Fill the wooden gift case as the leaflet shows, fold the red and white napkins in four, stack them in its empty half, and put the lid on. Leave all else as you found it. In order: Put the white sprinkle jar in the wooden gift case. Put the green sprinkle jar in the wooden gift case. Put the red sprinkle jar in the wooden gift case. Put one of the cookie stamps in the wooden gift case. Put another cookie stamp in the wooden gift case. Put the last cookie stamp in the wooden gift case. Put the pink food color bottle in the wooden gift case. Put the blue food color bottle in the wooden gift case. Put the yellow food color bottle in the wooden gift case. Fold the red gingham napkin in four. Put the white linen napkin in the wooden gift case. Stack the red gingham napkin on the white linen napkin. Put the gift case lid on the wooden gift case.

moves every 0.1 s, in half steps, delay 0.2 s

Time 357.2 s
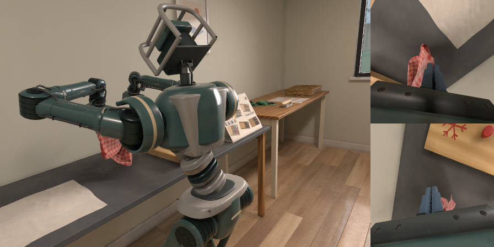C514 R420565584476595521594528479002e504536582 L395568514484598514406481527003e383522433

R492450518500522511500 L438448536504526516500
R491450520500520511500 L438448545505524517500
R488448519501520513500 L438448551504524518500
R488450519500520514500 L439448552504524518500
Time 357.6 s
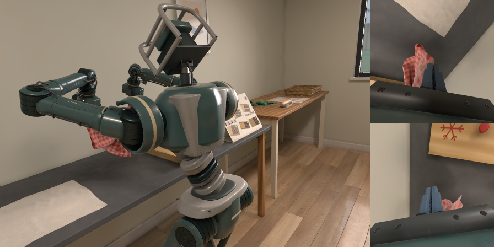C514 R419554588472593525586536463002e503532581 L381557521477595521415470544003e384520436

R488452519500520514500 L441450551505522517500e513480532
R490454518500518511500 L443454548505520517500
R490458515501516510500 L449458542504520516500
R491466514500514508500 L458464534504516513500
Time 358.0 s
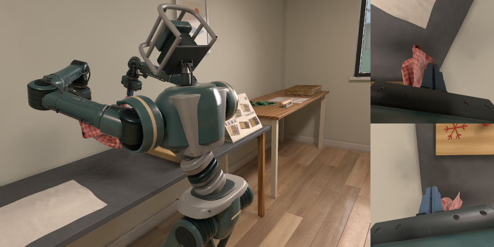C514 R417544592468590530576543452002e502527579 L369546532469591528428459555003e387516444

R494476511500510506500 L470474526504512510500
R497486506500506503500 L484486515
hold
hold
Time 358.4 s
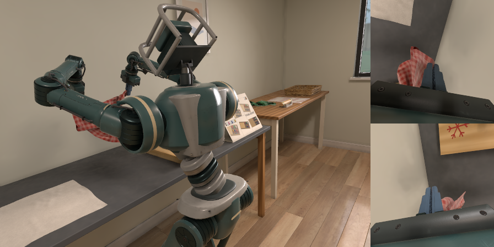C514 R416538594466588532570546446002e500525578 L362541538466588532436453561003e388515448

hold
hold
hold
hold
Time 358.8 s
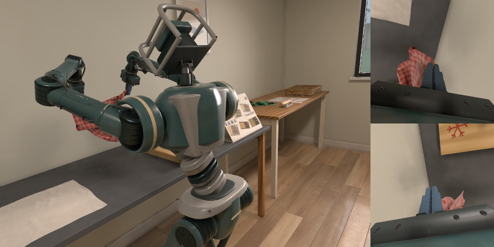C514 R415538594466588532570547446002e500525578 L362541538466588532436453561003e388515448

hold
hold
hold
hold
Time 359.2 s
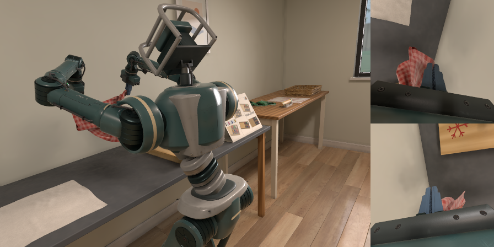C514 R415538594466588532570546446002e500525578 L362541538466588532436453561003e388515448

hold
hold
hold
hold
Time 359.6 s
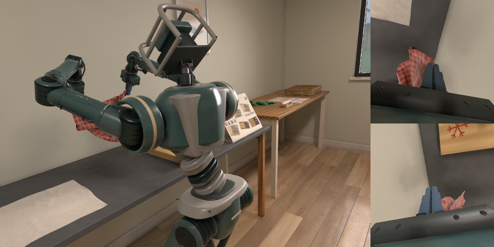C514 R415538594466588532570546446002e500525578 L362541538466588532436453561003e388515448

hold
hold
hold
hold
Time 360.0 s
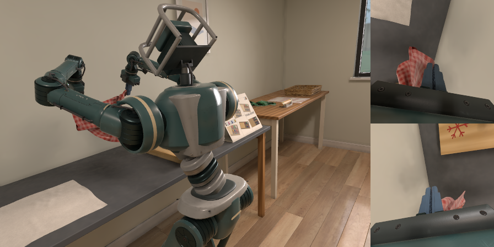C514 R415538594466588532570546446002e500525578 L362541538466588532436453561003e388515448

hold
L499500499500500500515
L497500497500500500533
L496500496
L497500497
L499500499
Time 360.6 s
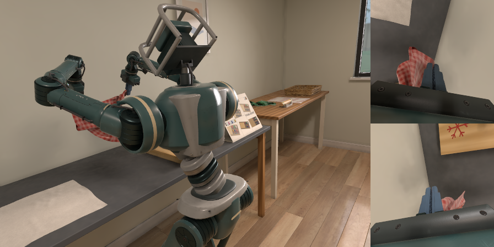C514 R415538594466588532570546446002e500525578 L362541537466588532436453561003e388515447

hold
hold
hold
hold
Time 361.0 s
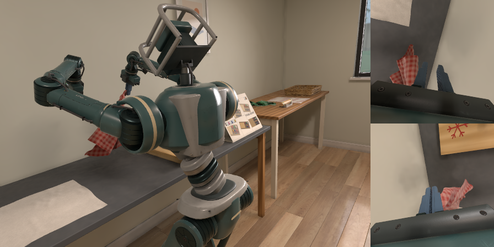C514 R415538594466588532570546446002e500525578 L362541537466588532436453561031e388515447

hold
hold
hold
R500498497 L500502497500500500504
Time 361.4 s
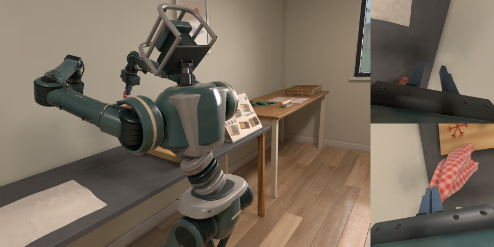C514 R415538594466588532570546446002e500525578 L362541537466588532436453561036e388515447

R496486484501500501500 L506508492
R491472467503500506500 L512516481499500499500
R489458450507500507500 L515534461496500496500
R490450443508500509500 L516552447492500491504
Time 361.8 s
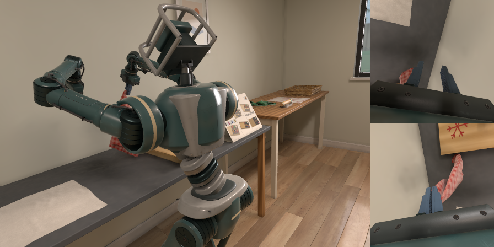C514 R415537592465588533570547446002e500523577 L362542536466588532436453561040e387516445

R490446437510500510500 L513562441489500488500
R492446439510500510500 L513562441489500488500
R495450445508500509500 L519564444489500488500
R496456449507500507500 L526566448489500488500
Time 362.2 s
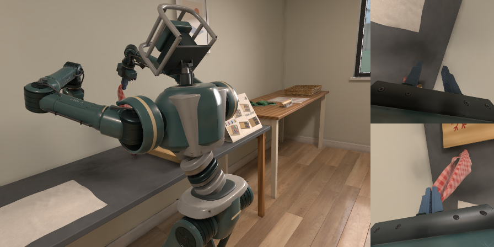C514 R413526580460583538566555449002e498518574 L365553525471592527433461563044e383521435

R500462456505500506500 L532568456489500488500
R500466462504500504500 L538568459489500488500
R501468466503500506500 L539568460489500488500e495518474
R501470466505500506500 L541566462489500488500
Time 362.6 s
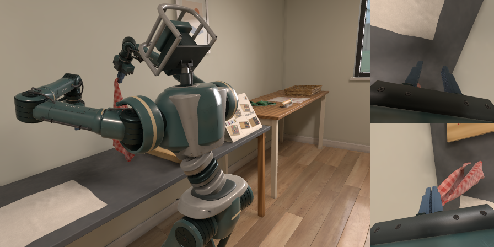C514 R412517570456579542563561452002e496513570 L371567514479596520431471566044e381527428

R501472466505500506500 L539564466490500490500
R499474470504500504500 L533558468492500491500
R499480479503500503500 L525546474493500493500
R500484483503500503500 L519532482495500494500
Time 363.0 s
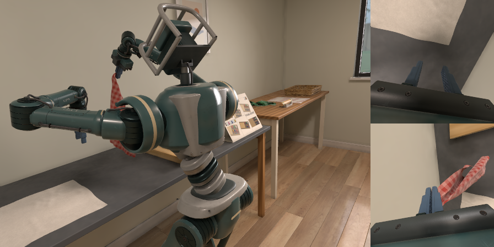C514 R413511563452576545561565454002e495509567 L379581506486598513429481568044e381531424

L512518492
hold
L500500500
hold
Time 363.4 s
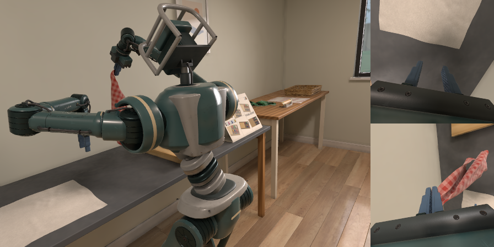C514 R413508560451574546559567455002e494507566 L383587503489599510428486568044e380533423

R500500500 L500498500
hold
hold
hold
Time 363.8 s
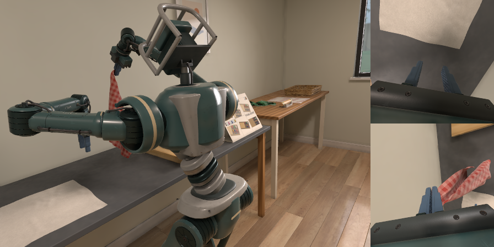C514 R413508560451574546559567455002e494508566 L383586503489599510428486568044e380533422

hold
hold
hold
hold
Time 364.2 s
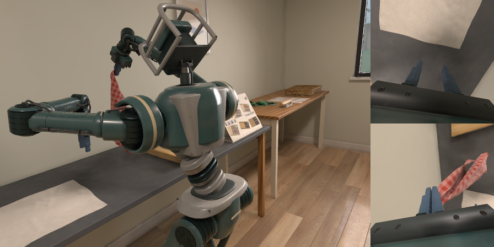C514 R413508560451574546559567455002e494508566 L383586503489599510428486568044e380533423

hold
hold
hold
hold
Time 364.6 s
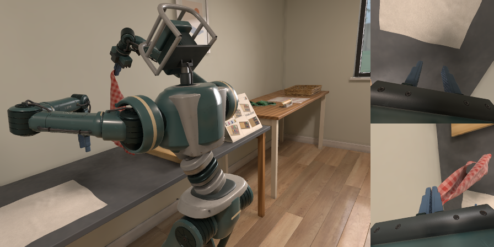C514 R413508560451574546559567455002e494508566 L383586503489599510428486568044e380533423

hold
hold
hold
hold
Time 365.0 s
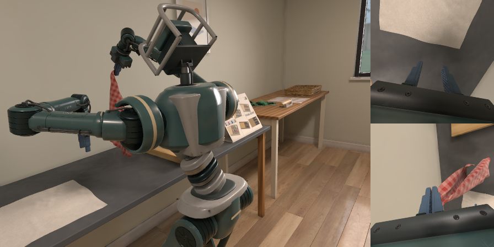C514 R413508560451574546559567455002e494508566 L383586503489599510428486568044e380533423

hold
hold
hold
hold
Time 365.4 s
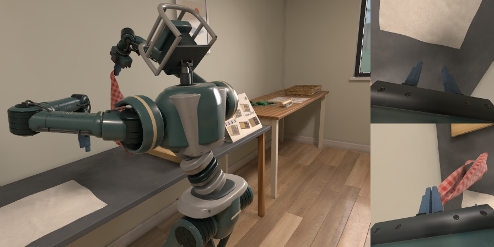C514 R413508560451574546559567455002e494508566 L383586503489599510428486568044e380533423

hold
hold
hold
hold
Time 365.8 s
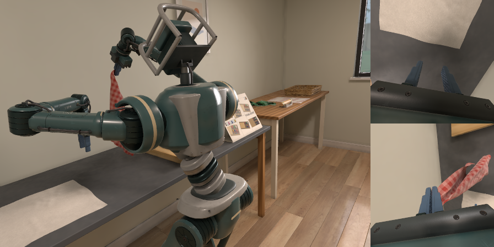C514 R413508560451574546559567455002e494508566 L383586503489599510428486568044e380533423

hold
hold
hold
hold
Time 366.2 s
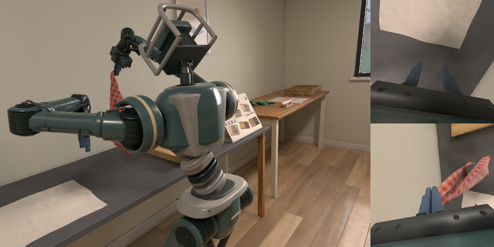C514 R413508560451574546559567455002e494508566 L383586503489599510428486568044e380533423

hold
hold
hold
hold
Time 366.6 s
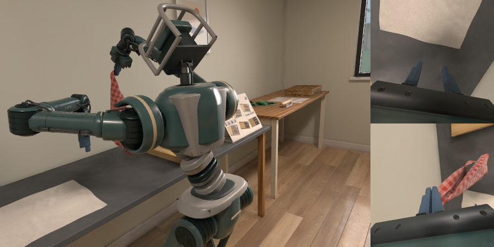C514 R413508560451574546559567455002e494508566 L383586503489599510428486568044e380533423

hold
hold
hold
hold
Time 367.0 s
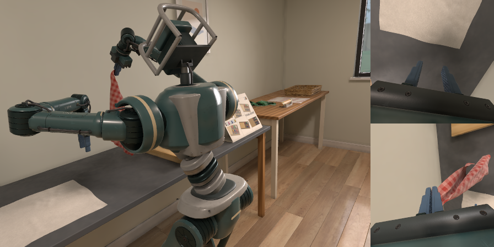C514 R413508560451574546559567455002e494508566 L383586503489599510428486568044e380533423

hold
hold
hold
hold
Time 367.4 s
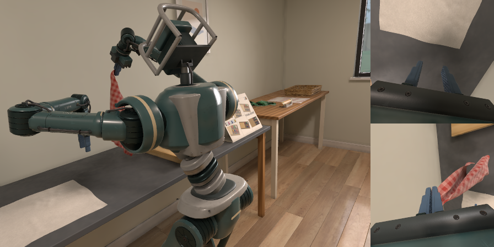C514 R413508560451574546559567455002e494508566 L383586503489599510428486568044e380533423

hold
hold
hold
hold
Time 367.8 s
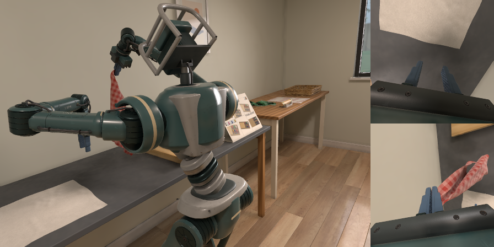C514 R413508560451574546559567455002e494508566 L383586503489599510428486568044e380533423

hold
hold
hold
hold
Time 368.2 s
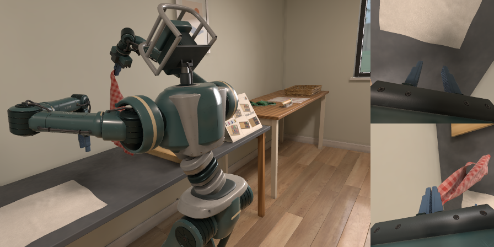C514 R413508560451574546559567455002e494508566 L383586503489599510428486568044e380533423

hold
hold
hold
hold
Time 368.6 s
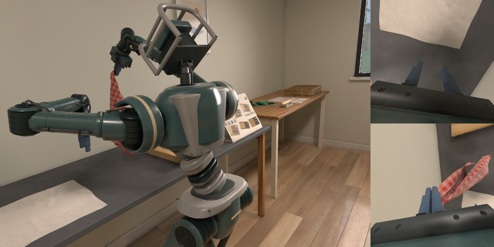C514 R413508560451574546559567455002e494508566 L383586503489599510428486568044e380533423

hold
hold
hold
hold
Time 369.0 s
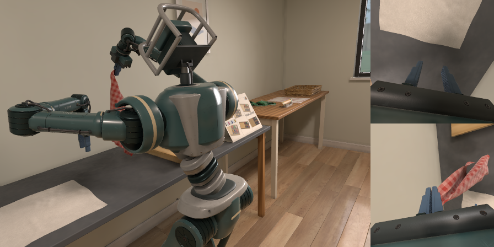C514 R413508560451574546559567455002e494508566 L383586503489599510428486568044e380533423

hold
R479500504503498503500
R456502509508498506500
R436504511513496507500
R423504512514496509500
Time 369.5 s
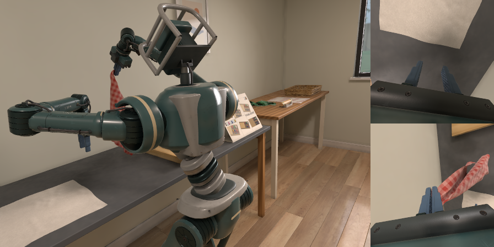C514 R410508560450573547559568456002e492508565 L383586503489599510428486568044e380533423

R420508515515496510500
R429518512515496510500
R467540506508494500500
R509562497500494492500
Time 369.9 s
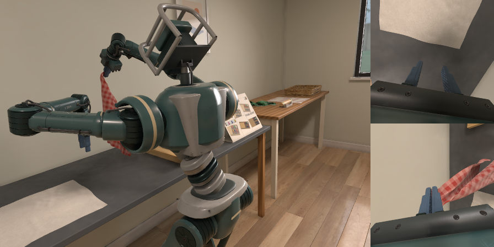C514 R394510563445565552555576465002e485510559 L383586503489599510428486568044e380533423

R541570491493494487500
R554570487491494484500
R557562487489494483500
R560562488489494483500e529520533
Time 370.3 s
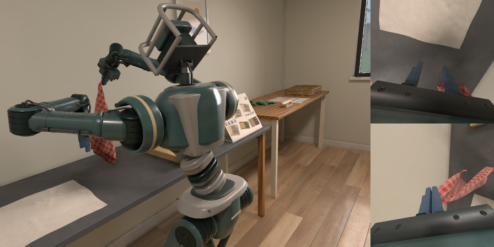C514 R397522562446568550561572468002e488516566 L383586503489599510428486568044e380533423

R561562489491494481500e533520532
R563562488489494480500
R561562486488494481500
R560562488488494481500
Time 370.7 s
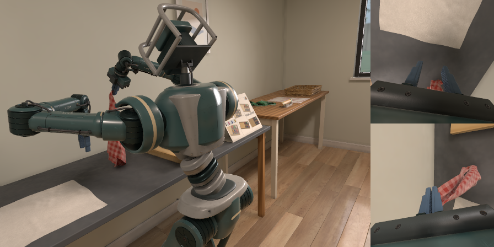C514 R409536560454578543571561466002e495521573 L383586503490599510428486568044e380533423

R560560488491494481500
R560560488491492481500
R561560486489492483500
R561560489489494483500e536516521
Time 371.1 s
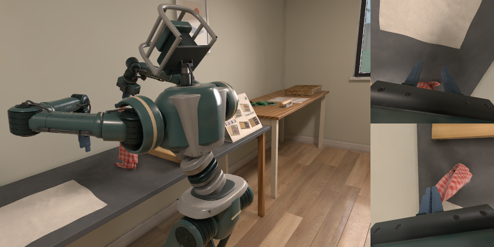C514 R424550557464587533581547466002e501527579 L383586503489599510428486568044e380533423

R561558489489492483500e543504520
R563558488489490483500e543514520
R564558489489490483500e539526518
R563558490488490484500e542530518
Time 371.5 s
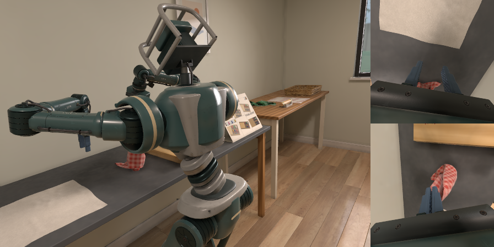C514 R435561555472592526587536467002e510531584 L383586503489599510428486568044e380533423

R563556490489488486500
R564558489488488484500
R564556489488488484500
R564556489489488486500
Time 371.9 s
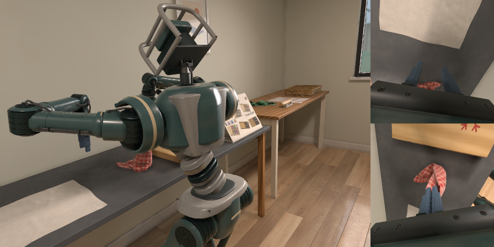C514 R449573552480597516593524473002e519537587 L383586503489599510428486568044e380533423

R564558489491488484500
R563556490491490484500
R560552490489490486500
R553546492490490487500
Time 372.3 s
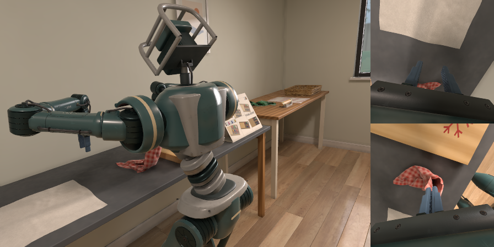C514 R464587550492599506598510480002e529544589 L383586503490599510428486568044e380533423

R543536493492492488500
R531528495495494491500
R517516498
hold
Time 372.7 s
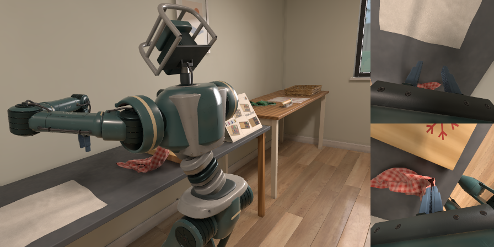C514 R472595548499600501599501485002e536548589 L383586503489599510428486568044e380533423

hold
hold
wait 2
L505506509500490497500
L511512517500480497500
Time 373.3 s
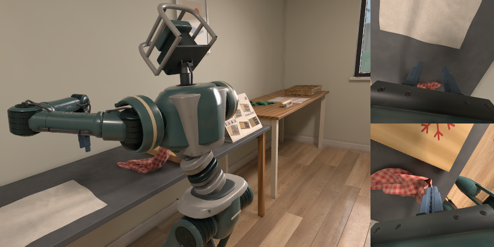C514 R474596548500600500599500486002e536548589 L383586503489599510428486568044e380533423

L516518526499474496500
L518520530499468496500
L519522532500464494500
L519522534502464496500
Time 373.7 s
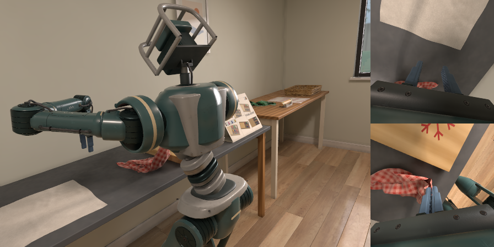C514 R474596548500600500599500486002e536548589 L385589507491599508419488557044e380533429

L519522534502464496500e503500541
L520522533500464494500
L520520533500464494500
L520522533500466494500
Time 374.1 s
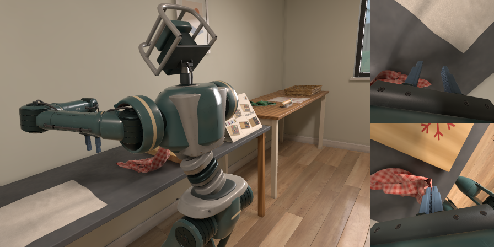C514 R474596548500600500599500486002e536548589 L389594514492600506406491533044e381534438

L520520533500466497500
L520520533500464497500
L520522533502464496500
L520524533500464494497
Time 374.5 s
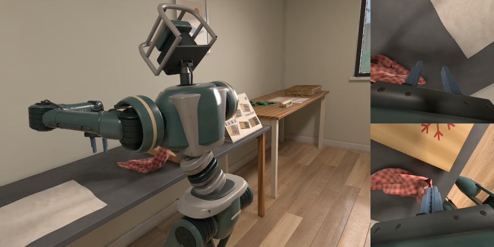C514 R474596548500600500599500486002e536548589 L394598521494600504400494508044e382536446

L523524533500464497500
L527526535500464497500
L530528535500466497500
L530530532500466497500
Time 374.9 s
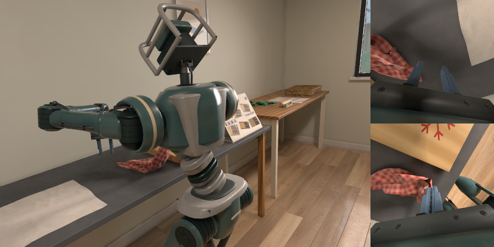C514 R474596548500600500599500486002e536548589 L399603528497600503402497481041e384539455

L532530533499464499500
L532530533499464499500
L532530533499464499500
L530528535501464499497
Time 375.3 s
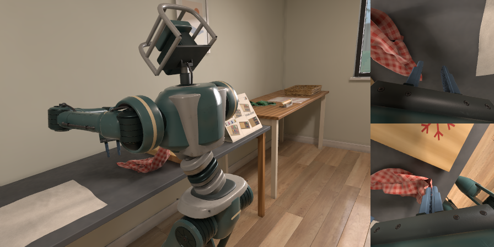C514 R474596548500600500599500486002e536548589 L405609536498600501410499456041e388542464

L532528533500464497497
L530528532499464499500
L529526531499466499500e524512535
L526524530501470499500e524510535
